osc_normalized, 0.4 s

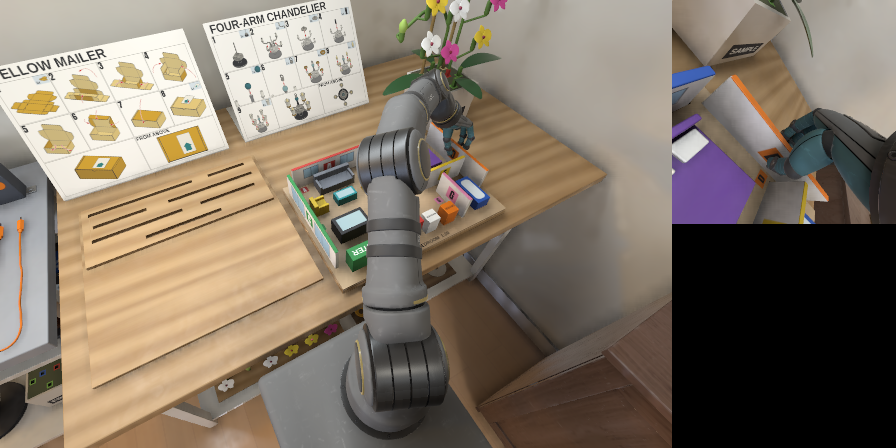R 431 -454 63, -20 -4 -98, -3 -100 4, 17, tips 13 24 104, 18 54 105, 3 54 105. Base. Camera 5 123 613, 53 -28 -80, -48 -88 0

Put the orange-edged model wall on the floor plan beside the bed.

[0.001, -0.001, 0.128, 0.000, 0.000, 0.000, 0.58, -0.001, 0.007, 0.000, -0.006, -0.002, 0.000, 0.000, 0.000, 0.000, 0.000, 0.000, 0.000]
